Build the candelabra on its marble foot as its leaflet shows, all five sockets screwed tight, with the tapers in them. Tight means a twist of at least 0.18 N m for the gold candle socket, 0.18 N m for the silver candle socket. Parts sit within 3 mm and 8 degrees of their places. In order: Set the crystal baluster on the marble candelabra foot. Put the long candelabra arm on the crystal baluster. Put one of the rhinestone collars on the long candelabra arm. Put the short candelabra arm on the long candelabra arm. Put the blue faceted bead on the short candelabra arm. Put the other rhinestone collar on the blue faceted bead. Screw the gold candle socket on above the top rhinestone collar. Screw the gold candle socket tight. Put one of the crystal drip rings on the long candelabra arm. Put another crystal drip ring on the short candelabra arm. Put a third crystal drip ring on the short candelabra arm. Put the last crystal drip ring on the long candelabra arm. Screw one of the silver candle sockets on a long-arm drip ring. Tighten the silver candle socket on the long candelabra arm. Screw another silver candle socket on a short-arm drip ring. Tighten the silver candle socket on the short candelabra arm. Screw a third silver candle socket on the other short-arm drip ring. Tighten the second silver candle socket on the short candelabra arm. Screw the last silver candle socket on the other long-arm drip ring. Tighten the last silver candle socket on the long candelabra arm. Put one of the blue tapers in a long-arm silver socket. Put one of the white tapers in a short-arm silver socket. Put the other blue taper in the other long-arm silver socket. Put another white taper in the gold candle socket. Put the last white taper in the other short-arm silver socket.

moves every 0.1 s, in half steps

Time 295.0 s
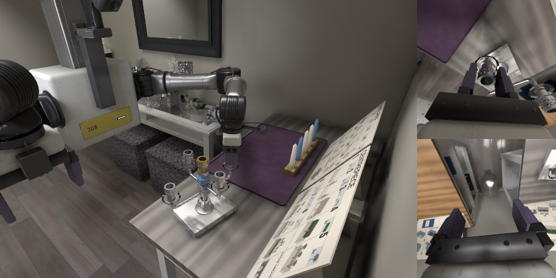C529 R428570328500600500563500578094e351551329 L516611411500600500501500400037e520566493

L500500500500390500500
L500500500501392502500
L499500498501390502500
L500500500500398500463e500492500
L500500500500436500500
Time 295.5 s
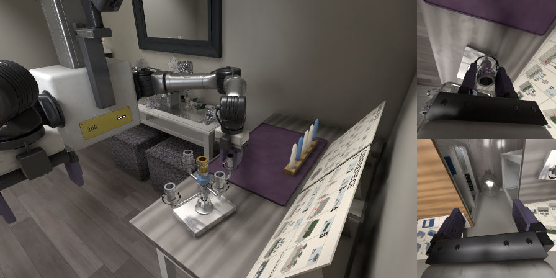C529 R428570328500600500563500578094e351551329 L516611411500600500585500448037e520566493

L500500500
hold
L500500500500500500500
hold
hold
hold
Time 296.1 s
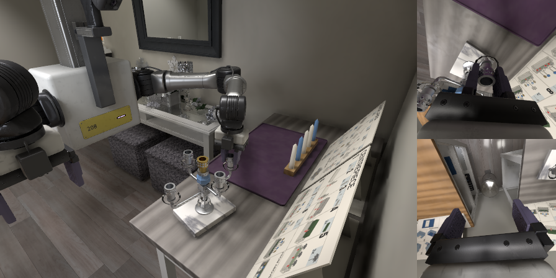C529 R428570328500600500563500578094e351551329 L516611411500600500590500457029e520565493

L500500500500544500500
L500500500500590500500
L500500500500606500500
L500500500499606498500
L500500500499606498500
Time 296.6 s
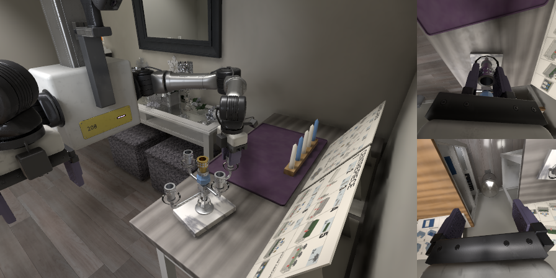C529 R428570328500600500563500578094e351551329 L516611411500600500538500408029e520566493

L500500500500606500500
L500500500500606500500e500498500
L500500500498606501500
L500500500498606501500
L500500500500606500500
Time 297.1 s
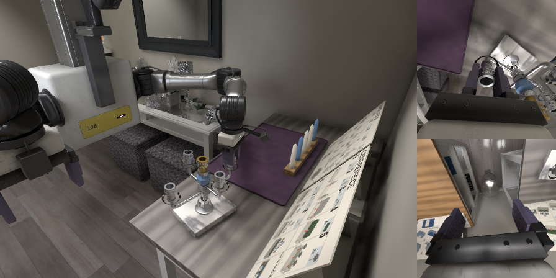C529 R428570328500600500563500578094e351551329 L516611411500600500443500418029e520567493

L500500500498606501500
L501500502498606501500
L501500502498606501500
L501500502500606500500
L501500502500606500500e500498500
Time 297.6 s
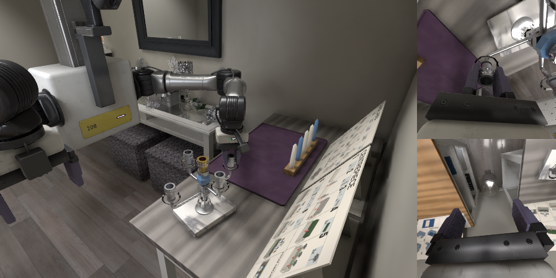C529 R428570328500600500563500578094e351551329 L516611411500600500400500505029e520568493

L501500502500606500500
L501500502500606500500
L501500502500606500500
L501500502500606500500
L501500502500606500500
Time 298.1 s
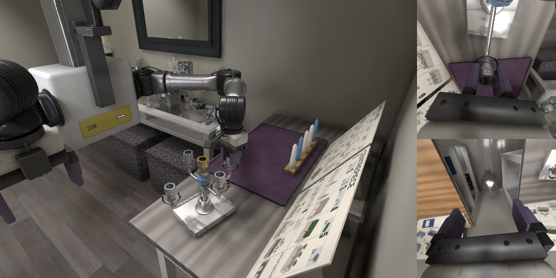C529 R428570328500600500563500578094e351551329 L516611411500600500450500587029e520568493

L503500501498606501500
L503500501498606501500
Re498500501 L503500501500606500500e500496500
L502500499500604500500
L502500499500586500500
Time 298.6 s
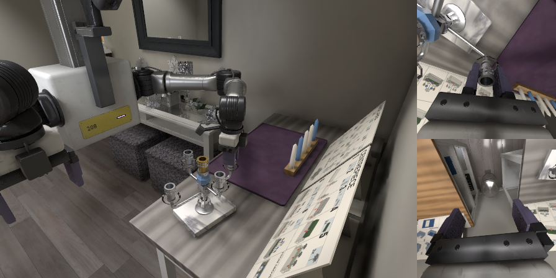C529 R428570328500600500563500578094e351551329 L516611411500600500546500589029e520569493

L502500499500562500500
L502500499500544500500
L500500500498530501500
hold
L501500502500504500500
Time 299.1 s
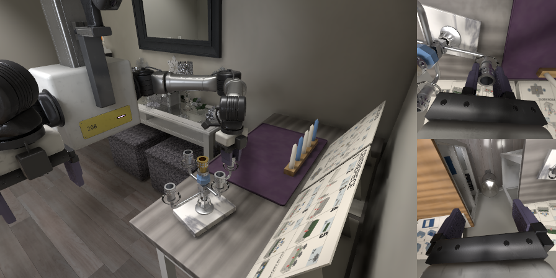C529 R428570328500600500563500578094e351551329 L516611411500600500575500566029e520569493

L501500502500502500500
hold
L501500502500504500500
L501500502500526500500
L501500502500544500500
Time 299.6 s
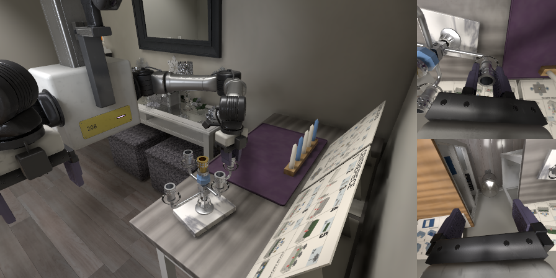C529 R428570328500600500563500578094e351551329 L516611411500600500581500559029e520569493

L501500502500532500500
L500500500500512500500
hold
hold
L500500500500502500514
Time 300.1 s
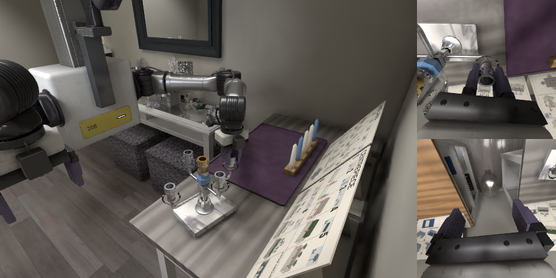C529 R428570328500600500563500578094e351551329 L516611411500600500588500548028e520569493

hold
hold
hold
hold
hold
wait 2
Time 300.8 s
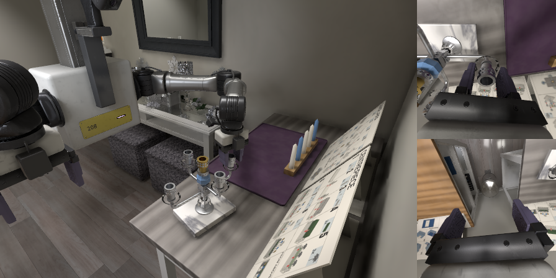C529 R428570328500600500563500578094e351551329 L516611411500600500588500547042e520569493

L503478503
L507454508
L524438530500496500500
L541438553500490500493
L554448572500486500500
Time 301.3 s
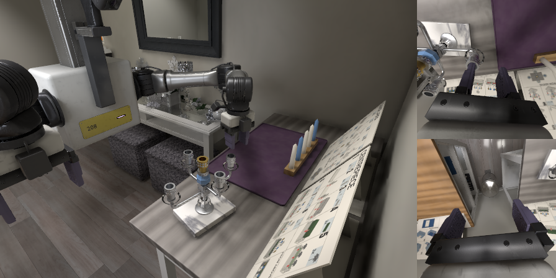C529 R428570328500600500563500578094e351551329 L522598419500600500586500551042e521564499

L561466580500486500500
L564484583500486500500e503494578
L565500585500486500500e499498579
L565512585500484500500
L565518585500484500500
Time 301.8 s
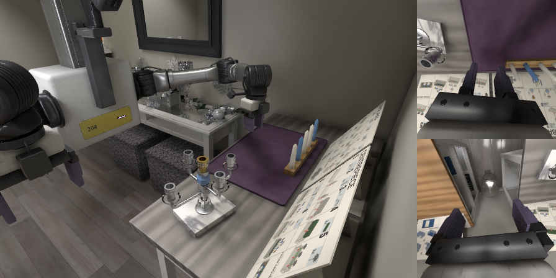C529 R428570328500600500563500578094e351551329 L538596440500600499579500562035e522563519

L564524583500484500500
L564528583502486499500
L564528583502486499500
L564528583500484500500
L563530581500484500500
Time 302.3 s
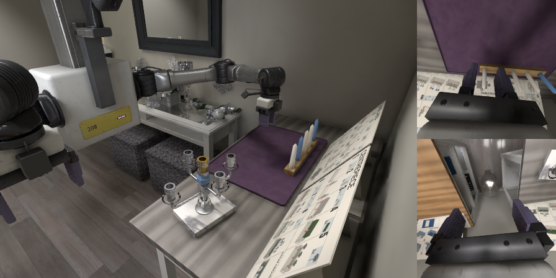C529 R428570328500600500563500578094e351551329 L558604465500600500568501574035e519567535

L558528579500486500500e490508538
L546522562500490500500e492500526
L533516543499492498500
L516508522
hold
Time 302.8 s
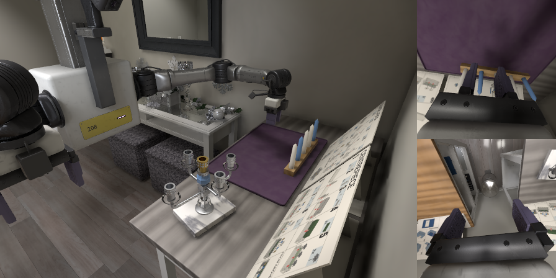C529 R428570328500600500563500578094e351551329 L567608478500600499562501578035e517569543

L501500497502500499500
hold
L500500500
B509500500
B524500500
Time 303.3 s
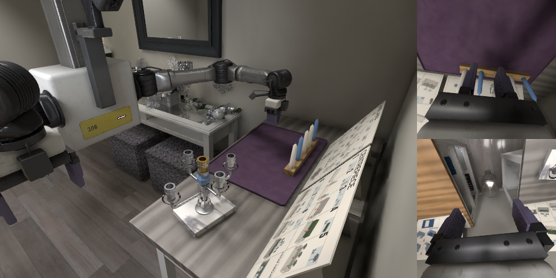C529 R430571327500600500563500578094e352551328 L568609477500600500562500578035e518569541

B539500500
B549500499
B552500499
B548500500
B538500500
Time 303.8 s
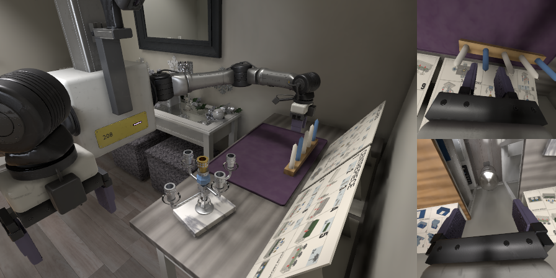C529 R451570310500600500563500578094e371551313 L589608459500600500562500578035e538569526

B523500500
L495502504
hold
hold
hold
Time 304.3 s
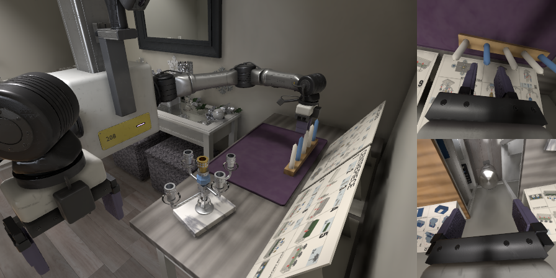C529 R453570308500600500563500578094e376551309 L591608458500600500562500578035e542569522

hold
hold
hold
hold
hold
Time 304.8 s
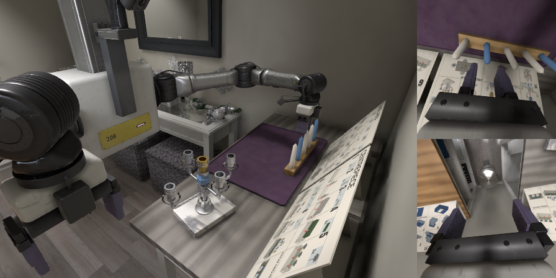C529 R453570308500600500563500578094e376551309 L592608458500600500562500578035e542568522

L508500510500494500500
L519502523500486500500
L531502538500478500500
L539502548500470500500
L543502555500466500500
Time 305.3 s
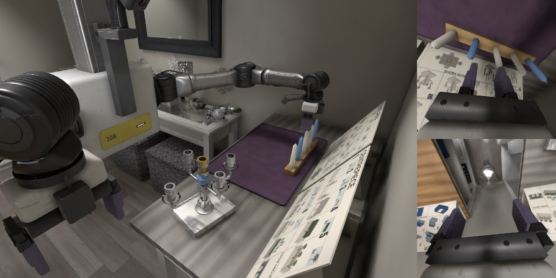C529 R453570308500600500563500578094e376551309 L598608465500600500549500587035e541569524

L544504556500466500500
L544504556500468500500
L543504555500468500500
L543502555500466500500
L546502556502466499500
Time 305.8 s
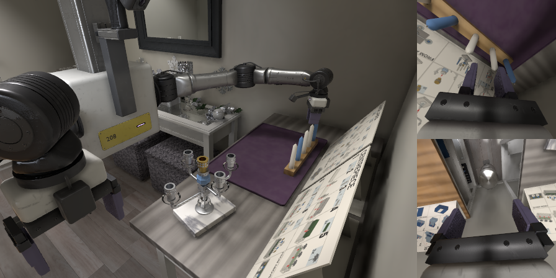C529 R453570308500600500563500578094e376551309 L611609482499600500516500599035e541569524

L546504556501466497500
L543504555499466498500
L543504553500468500500
L541502549502470499500
L533502537502476499500
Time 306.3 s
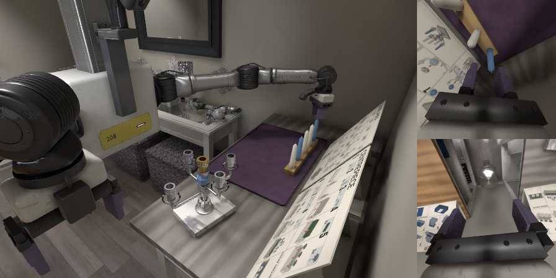C529 R453570308500600500563500578094e376551309 L623610496500600500485500599035e544569517

L520500527502484499500
L509500514500492500500
hold
hold
hold
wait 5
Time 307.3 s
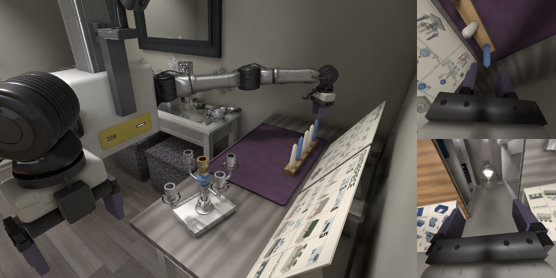C529 R453570308500600500563500578094e376551309 L625610499500600500480500598035e545569513

L501524502
L501548502501500497500
L501560502
L500560500500500500500
L502548499
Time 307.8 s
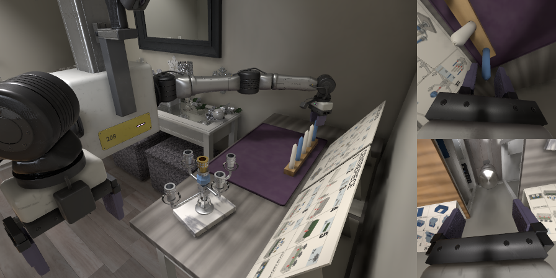C529 R453570308500600500563500578094e376551309 L625622499500600500480500598035e544574514

L500532500
L500514500
hold
L500500500
L500500500500500500478
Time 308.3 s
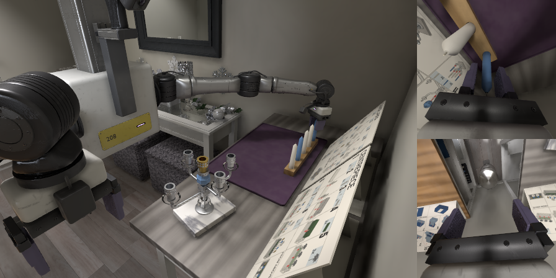C529 R453570308500600500563500578094e376551309 L625626499500600500480500598035e544576514

hold
hold
hold
hold
hold
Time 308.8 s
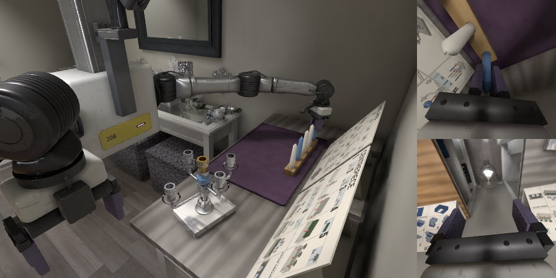C529 R453570308500600500563500578094e376551309 L625626499500600500480500598017e544576514

hold
hold
L500480500500500500495
L497460499
L480450490
L455450482500502500500
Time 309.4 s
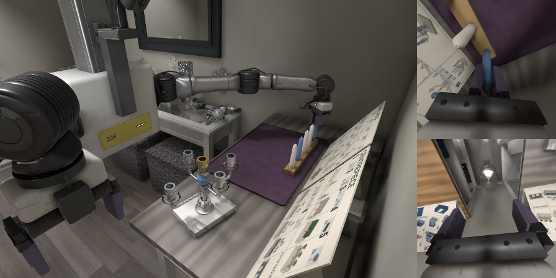C529 R453570308500600500563500578094e376551309 L623619498501600500480500598016e543573518

L430454470
L414460461498502501500e467484578
L409464450499504503500e469486562
L411466443e480488539
L415464437499502503500
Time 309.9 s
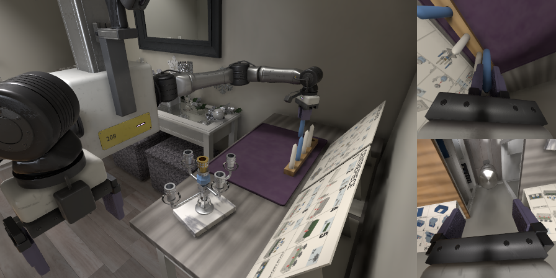C529 R453570308500600500563500578094e376551309 L601608487501600500483500598016e536569536

L417464436500502500500
L419466434500504500500
L419466434
L420466431499502503500
L420466431499502503500
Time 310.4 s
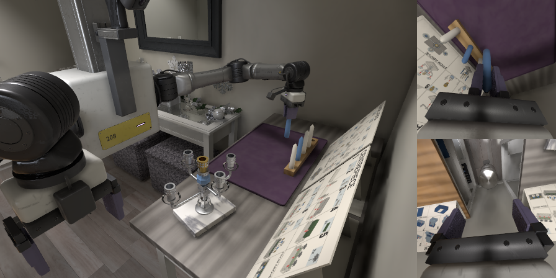C529 R453570308500600500563500578094e376551309 L579599469501600500485500599016e535567537

L420466431
L420466433501504502500e514482469
L420466431e516476462
L420464431
L420464431498502501500
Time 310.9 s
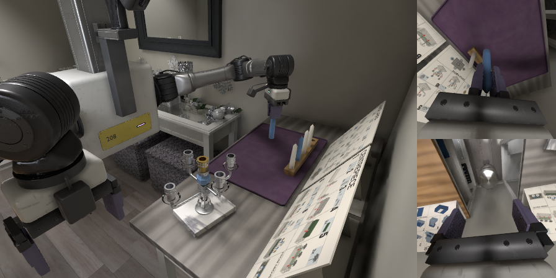C529 R453570308500600500563500578094e376551309 L559590453501600501487500599016e539563528

L420466431498504501500
L420466431
L420466431501502502500
L420466433501502502500e514468427
L420466433500504500500e509462426
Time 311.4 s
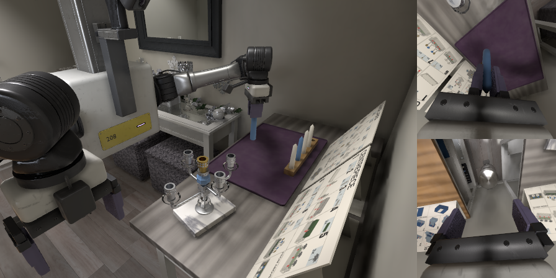C529 R453570308500600500563500578094e376551309 L535580433501600500489500599016e544556511

L420466433e505460420
L420466433
L420466433499502503500e493454417
L423466434499504503500e484440421
L423466434500504500500e479444418
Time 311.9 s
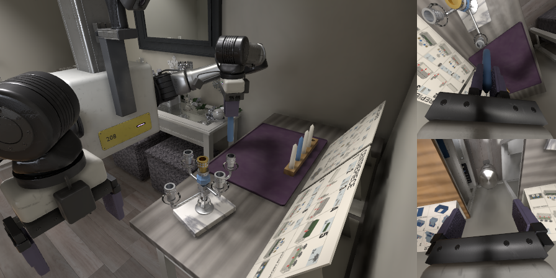C529 R453570308500600500563500578094e376551309 L513571415500600500492500600016e543543489

L421466435e475454413
L420466433500502500500e472462412
L420468433e466462412
L422480431498502501500e462470412
L422494431498504501500e460478412
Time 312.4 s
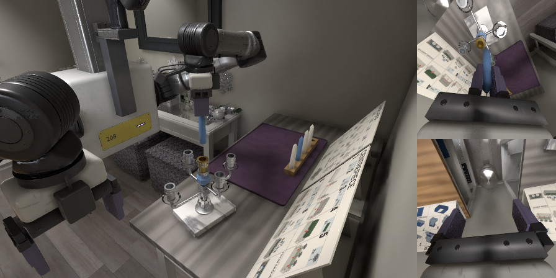C529 R453570308500600500563500578094e376551309 L491563396501600500494500600016e534532464

L426518431e460494414
L432540431500504500500e464508417
L443560436e468522424
L452568443498502501500e474528435
L466560459
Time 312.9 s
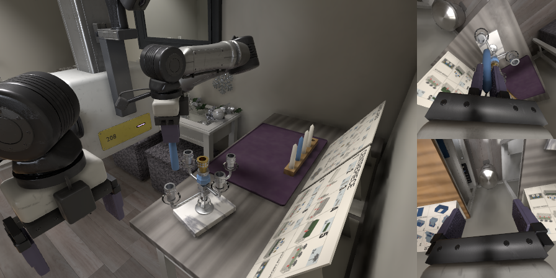C529 R453570308500600500563500578094e376551309 L474574379500600501497499600016e524535443

L480544473
L493524486500502500500
L499508496
hold
hold
hold
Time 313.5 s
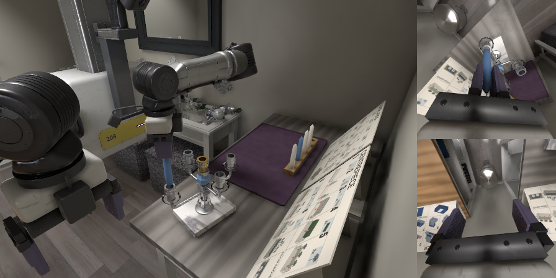C529 R453570308500600500563500578094e376551309 L471580375500600500498500600016e522538438

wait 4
L500506500498500501500
L500514500
L500516500499500503500
L500516500
L500514500
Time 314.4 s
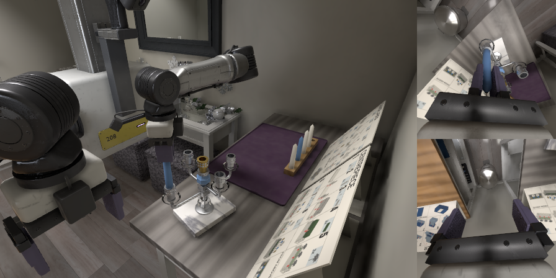C529 R453570308500600500563500578094e376551309 L471583375499600499498501600016e524540438

L500514500
L500514500
L500516500
L500516500
L500514500
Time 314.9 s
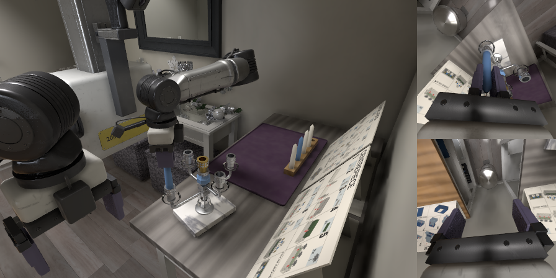C529 R453570308500600500563500578094e376551309 L471587375499600499498501600016e524542438

hold
hold
L500502500500500500513
hold
hold
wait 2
